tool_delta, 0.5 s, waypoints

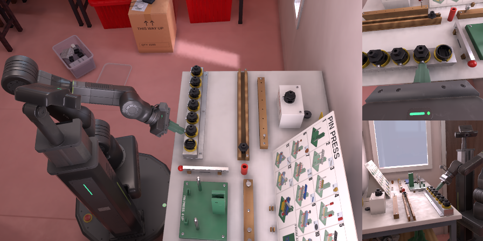R -122 1107 711, 70 71 -7, -9 0 -100, 0. Base. Camera 1155, -9 82 56, 99 11 0

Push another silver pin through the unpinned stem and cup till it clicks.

R502500502500501500515 B500500500
